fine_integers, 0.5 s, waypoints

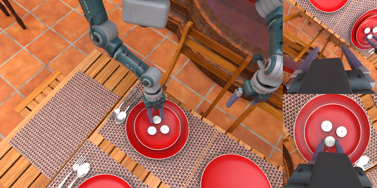R 363 16 755, 36 9 -93, 26 -97 0, 34. L 397 295 941, 0 0 -100, 0 -100 0, 80. Camera 654 -75 1636, -42 4 -91, 10 100 0
36267,1596,75472,-30120,-3918,-5857,3390,39696,29518,94122,-31413,-1,3,8000

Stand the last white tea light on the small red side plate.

36258,1604,76624,-30114,-3915,-5851,4789,39703,29525,94122,-31415,-1,2,8000
